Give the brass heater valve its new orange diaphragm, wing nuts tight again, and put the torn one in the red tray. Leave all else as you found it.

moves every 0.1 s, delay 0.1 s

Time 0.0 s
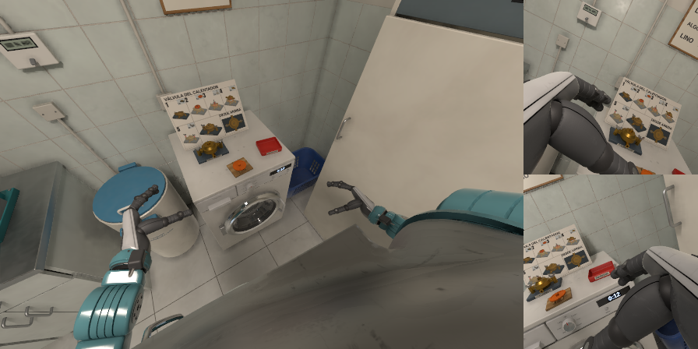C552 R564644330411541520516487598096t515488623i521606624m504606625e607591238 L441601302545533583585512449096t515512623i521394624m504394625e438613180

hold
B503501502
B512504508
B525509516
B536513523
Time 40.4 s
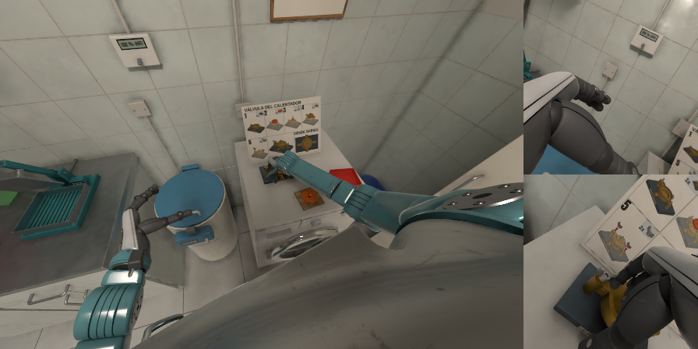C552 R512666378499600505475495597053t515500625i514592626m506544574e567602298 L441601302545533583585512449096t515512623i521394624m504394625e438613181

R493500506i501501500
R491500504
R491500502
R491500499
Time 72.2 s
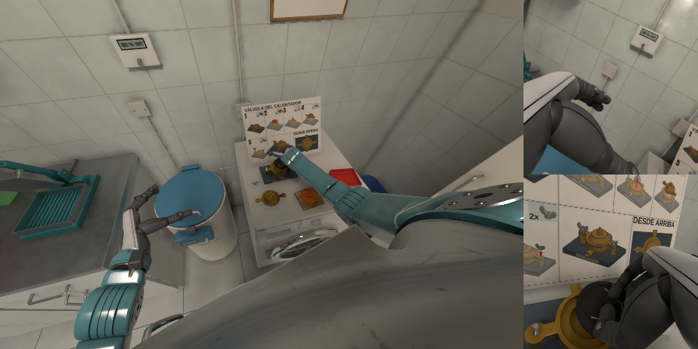C552 R526663390471594519551499586003t517534606i518559608m507545563e563604297 L441601302545533583585512449096t515512623i521394624m504394625e438613180

R542501493500507500500
R548505491500507500500
R549505490500507500500
R549505491500508500500
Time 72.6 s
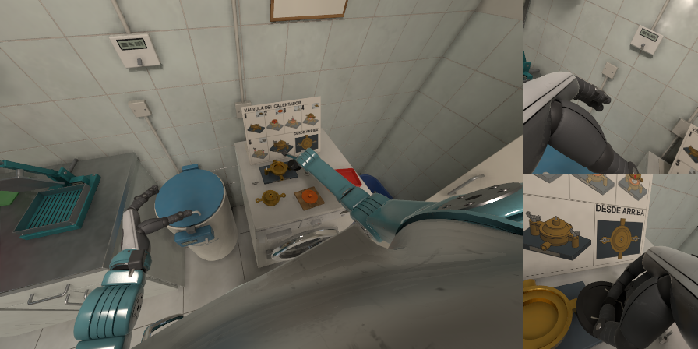C552 R546664387473594521559499580003t517534606i518559608m507545563e574605291 L441601302545533583585512449096t515512623i521394624m504394625e438613180

R549506491500508500500
R549506491500508500500e525496488
R550506490500508499500e524495489
R550506491500508499500e521495489
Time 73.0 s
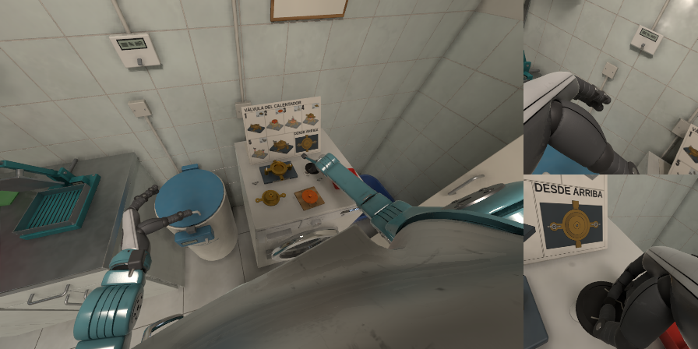C552 R565666384475594524568499574003t517534606i518559608m507545563e582604287 L441601302545533583585512449096t515512623i521394624m504394625e438613180

R550506491500508500500e518494490
R550506491500508500500e517494491
R550506490500508499500e516493492
R548506490500508499500
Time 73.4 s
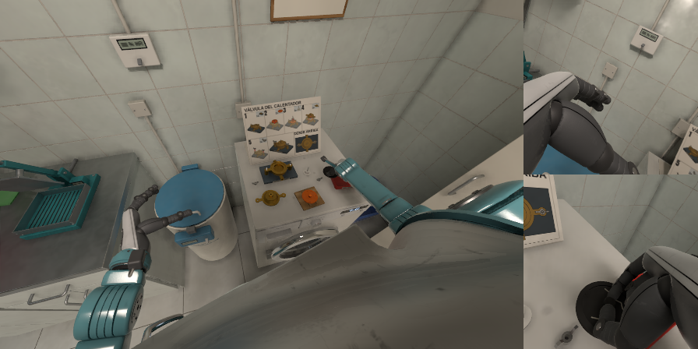C552 R586669380479594527576498565003t517534606i518559608m507545563e590601283 L441601302545533583585512449096t515512623i521394624m504394625e438613181

R545506492500508500500
R535507494500506500500
R523507495500504500500
R510504497
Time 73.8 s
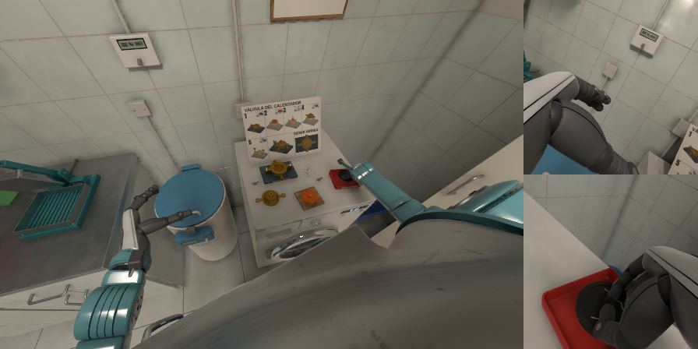C552 R603672377481594529582498558003t517534606i518559608m507545563e595599281 L441601302545533583585512449096t515512623i521394624m504394625e438613180

R503501499
hold
hold
R502507509
R503514516
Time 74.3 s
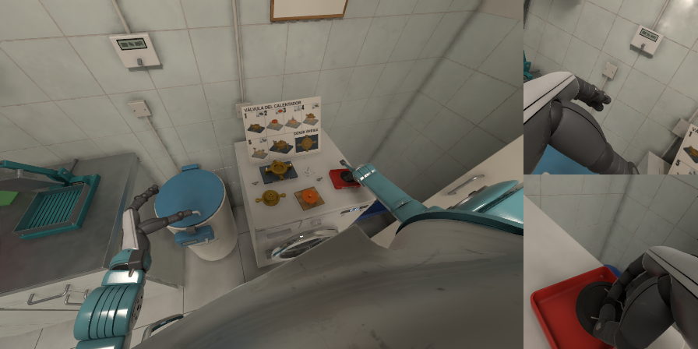C552 R605673378482594529582498557003t517534606i518559608m507545563e594599283 L441601302545533583585512449096t515512623i521394624m504394625e438613181

R502517514500499500500
R501518507
R501518501
R500517500
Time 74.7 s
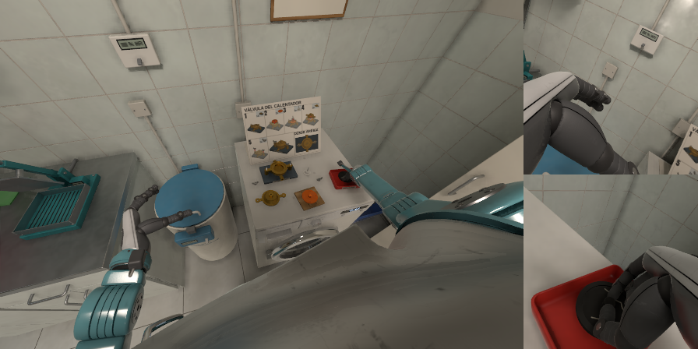C552 R606680381481594529582499558003t517534606i518559608m507545563e588599290 L441601302545533583585512449096t515512623i521394624m504394625e438613180

R500511500
hold
hold
hold
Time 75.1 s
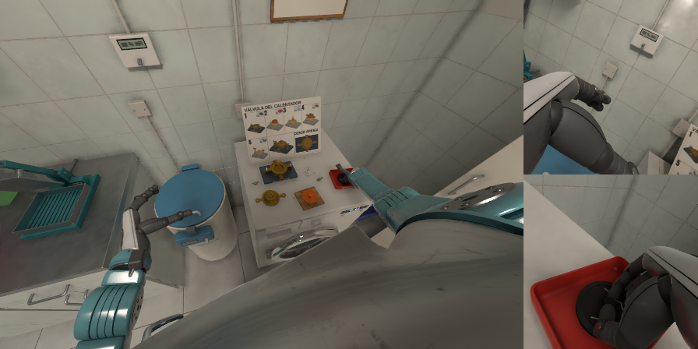C552 R606684381481594529582498558003t517534606i518559608m507545563e584599294 L441601302545533583585512449096t515512623i521394624m504394625e438613180

hold
Rt500503499i501496498
Rt500501499i500499499
Rt500499500i500501500
Rt500498500i500501500
Rt500497500i500502500
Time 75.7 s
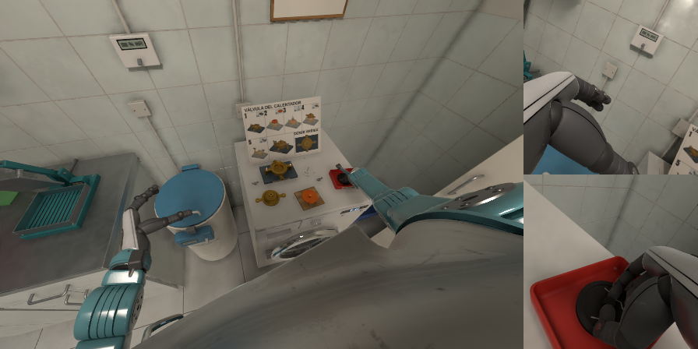C552 R606684381481594529582498557004t517533606i518560608m507545563e584599294 L441601302545533583585512449096t515512623i521394624m504394625e438613181

Rt500497501i500502500
Rt500497500i499504500
Ri499504500m500499504
Rt500499500m500498507
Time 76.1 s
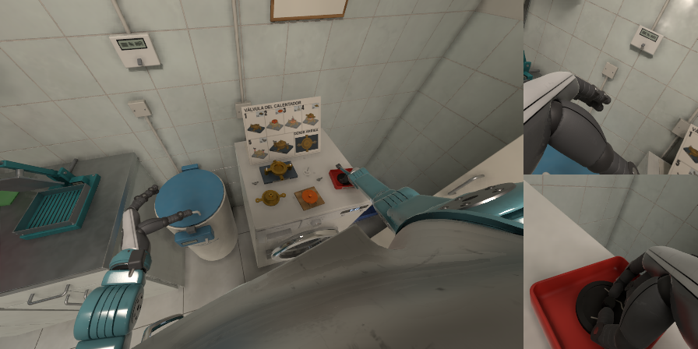C552 R606684381481594529582498558009t517530606i518563608m507545563e584599294 L441601302545533583585512449096t515512623i521394624m504394625e438613180

Rm500498508
Rm499500506
R500499500m499501504
R500498500m500501503
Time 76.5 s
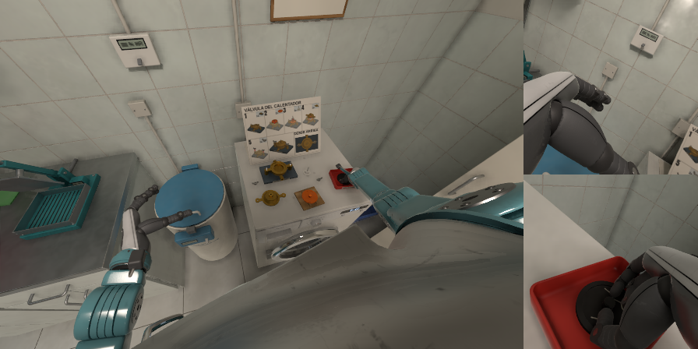C552 R606684381481594529582498558010t517529606i517565608m506543572e584599293 L441601302545533583585512449096t515512623i521394624m504394625e438613180

hold
hold
hold
R499488499
R497476498
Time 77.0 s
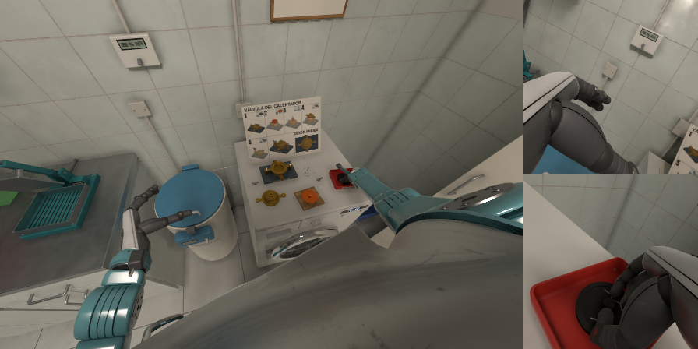C552 R606683381481594529582498557010t517529606i517565608m507544574e584599293 L441601302545533583585512449096t515512623i521394624m504394625e438613180

R493472494500499500500
R486476490500498500500
R477483484499497500500e516500476
R469490479499496499500e511503476
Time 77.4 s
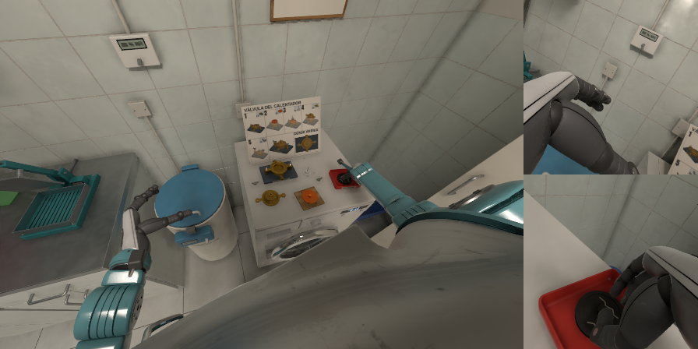C552 R603673379481594529581498558010t517529606i517565608m507544574e592600283 L441601302545533583585512449096t515512623i521394624m504394625e438613181

R463496475499496499500e504507475
R460500472499495500500e499509475
R459501472499495500500e497508476
R459501472499495500500e495508478
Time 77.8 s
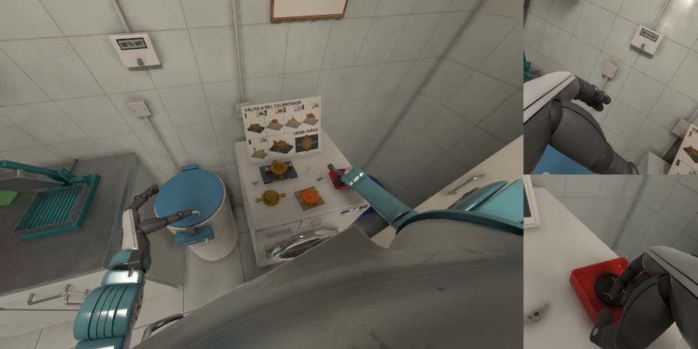C552 R586670367481595526577498564010t517529606i517565608m507544574e595603270 L441601302545533583585512449096t515512623i521394624m504394625e438613181

R459501472499495500500e493508479
R460501472499495500500e492508480
R461501472499495500500e491507482
R464501475499496500500e490507484
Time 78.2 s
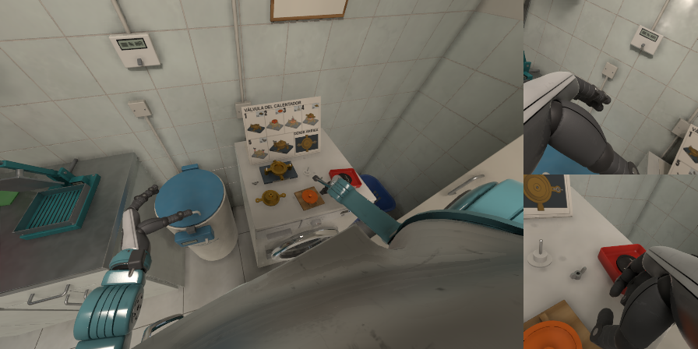C552 R568670354479595524572498569010t517529606i517565608m507544574e591606261 L441601302545533583585512449096t515512623i521394624m504394625e438613181

R474505482500497500500e491506490
R485509490500498500500
R493507496
hold
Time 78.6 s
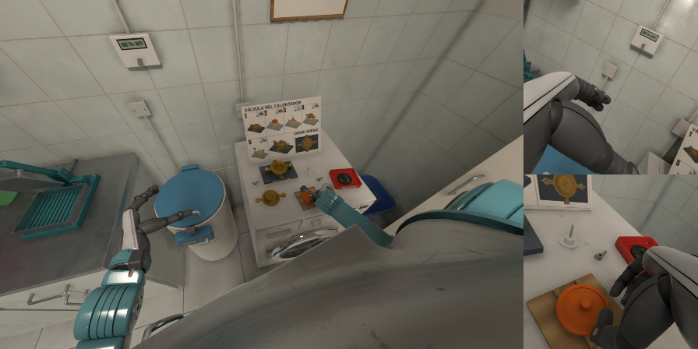C552 R559672348479595523570498572010t517529606i517565608m507544574e589608258 L441601302545533583585512449096t515512623i521394624m504394625e438613181

hold
hold
R497504507t499495500i499505499
R494509514
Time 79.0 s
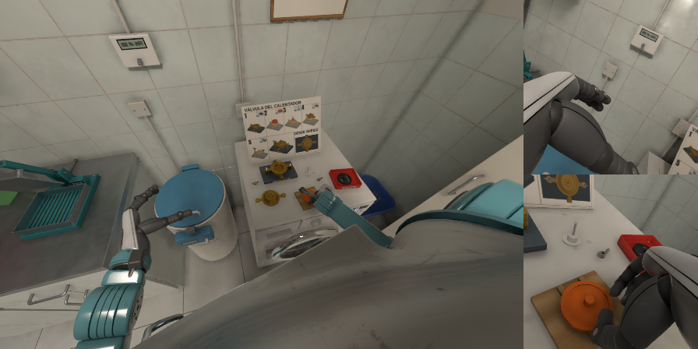C552 R558673348479595523569498572011t517529606i517565608m507544574e588608258 L441601302545533583585512449096t515512623i521394624m504394625e438613181

R494511514
R496512509i500501500
R498512504
R499511502
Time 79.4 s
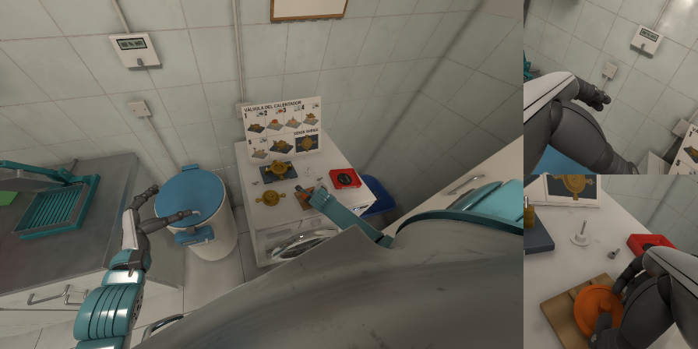C552 R556678353479595522569499572018t517524606i517570607m507544574e583610262 L441601302545533583585512449096t515512623i521394624m504394625e438613180

R499507501
hold
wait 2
Rt501505500i500496500
hold
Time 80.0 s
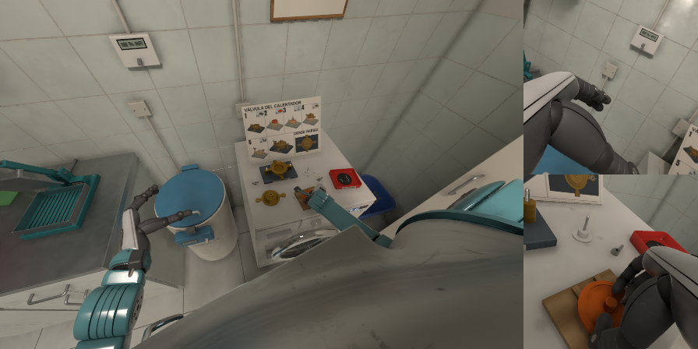C552 R556680353479595523569498572018t517524606i517570607m507544574e582611263 L441601302545533583585512449096t515512623i521394624m504394625e438613181

Ri501496500
Ri500496500
Rt500501500i500496500
Rt500501500i500496500
